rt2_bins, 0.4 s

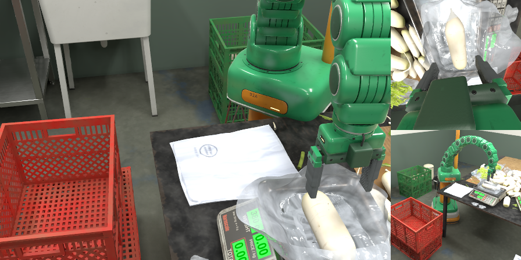R 626 409 988, 0 1 -100, 69 -72 0, 91. Camera 1250 536 1539, -66 -46 -59, -57 82 -1

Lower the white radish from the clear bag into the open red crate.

0 133 127 72 128 129 126 27
